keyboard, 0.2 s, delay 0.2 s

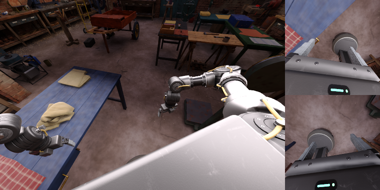R 183 664 355, 0 100 0, 93 0 37, 110. L -456 604 100, 0 100 0, 93 0 36, 110. Base. Camera 1547, 0 78 63, 100 0 0

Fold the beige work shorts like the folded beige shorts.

B 61 0 0.0
